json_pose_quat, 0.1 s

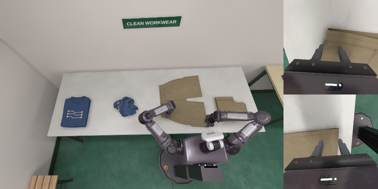R 327 -191 50, 0 0 -100, -100 1 0, 46. L 431 201 51, -1 0 -100, 100 3 -1, 46. Base. Camera -62 402 1554, 44 4 -90, 0 -100 -4
{"right": {"position": [0.327, -0.191, 0.050], "rotation": [0.001, 0.702, -0.712, -0.001], "gripper": 0.046}, "left": {"position": [0.431, 0.201, 0.051], "rotation": [0.002, -0.697, -0.717, 0.002], "gripper": 0.046}, "base": [0.000, 0.000, 0.000]}

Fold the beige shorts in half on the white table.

{"right": {"position": [0.325, -0.190, 0.048], "rotation": [-0.003, 0.708, -0.706, -0.001]}, "left": {"position": [0.429, 0.201, 0.047], "rotation": [-0.002, -0.704, -0.710, 0.002]}}
